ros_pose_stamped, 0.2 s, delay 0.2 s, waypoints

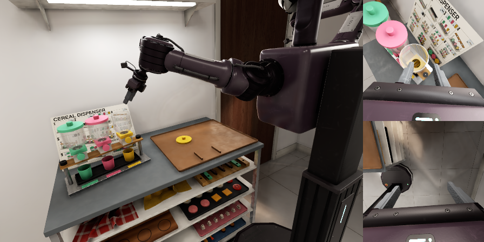R 361 -468 1210, 0 0 -100, 7 -100 0, 110. L 561 526 1145, 36 47 -81, 79 -61 0, 44. Base. Camera -354 678 1355, 84 -40 -36, -45 -89 -8
right_pose: {position: {x: 0.3610, y: -0.4685, z: 1.2103}, orientation: {x: 0.999, y: 0.034, z: 0.000, w: 0.000}}
right_gripper: {position: 0.1100}
left_pose: {position: {x: 0.5614, y: 0.5260, z: 1.1448}, orientation: {x: -0.852, y: -0.420, z: -0.280, w: 0.138}}
left_gripper: {position: 0.0440}
base: {forward: 0.0000, left: 0.0000, turn_left: 0.000}

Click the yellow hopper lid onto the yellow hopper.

right_pose: {position: {x: 0.3610, y: -0.4678, z: 1.2105}, orientation: {x: 0.999, y: 0.033, z: -0.001, w: 0.001}}
left_pose: {position: {x: 0.5748, y: 0.4285, z: 1.1170}, orientation: {x: -0.902, y: -0.323, z: -0.271, w: 0.095}}
base: {forward: -0.0001, left: -0.0003, turn_left: 0.000}
